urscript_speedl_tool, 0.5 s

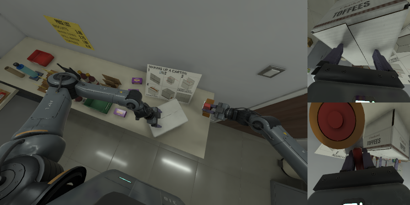R 347 652 218, -61 63 48, -36 32 -88, 26. L 39 690 147, 47 88 -3, 6 0 100, 90. Base. Camera 901, 0 93 36, 100 0 0

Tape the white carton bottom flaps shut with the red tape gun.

speedl(in_tool([-0.098, -0.082, -0.009, 0.41, -0.37, 1.00]), a=5) # right
rq_move(254) # right
speedl(in_tool([0.000, 0.000, 0.000, 0.00, 0.00, 0.00]), a=5) # left
rq_move(12) # left
set_base([0.000, 0.000, 0.000])
